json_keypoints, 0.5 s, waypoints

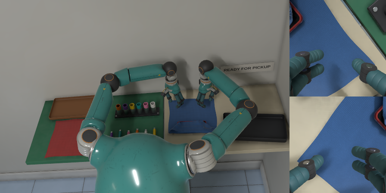R 564 -197 62, -3 0 -100, -81 59 2, 40, tips 0 -29 145, 12 28 147, -12 28 147. L 536 -30 67, -2 -2 -100, 53 85 -3, 40, tips 0 29 145, 12 -28 147, -12 -27 147. Base. Camera -727 -372 1428, 66 26 -70, 23 -96 -14
{"right": {"points": [566.8, -198.0, 181.7, 587.7, -215.2, 61.0, 539.3, -179.7, 62.5], "thumb": [0.0, -29.2, 145.3], "index": [11.5, 27.6, 146.5], "middle": [-11.5, 28.5, 146.8]}, "left": {"points": [538.4, -27.6, 187.1, 552.3, -5.0, 66.3, 520.7, -55.7, 67.9], "thumb": [0.0, 29.2, 145.4], "index": [11.5, -27.9, 146.6], "middle": [-11.5, -27.5, 146.7]}, "base": [0.0, 0.0, 0.000]}

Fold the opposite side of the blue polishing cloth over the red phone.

{"right": {"points": [608.0, -194.2, 176.2, 631.0, -211.0, 55.7, 580.8, -177.1, 56.6], "thumb": [0.0, -29.4, 144.8], "index": [11.5, 28.2, 146.1], "middle": [-11.5, 28.3, 146.0]}, "left": {"points": [577.0, -17.4, 181.5, 593.0, 5.7, 61.0, 559.1, -44.5, 62.1], "thumb": [0.0, 29.5, 145.4], "index": [11.5, -28.8, 146.5], "middle": [-11.5, -27.9, 146.8]}, "base": [0.0, 0.1, 0.000]}
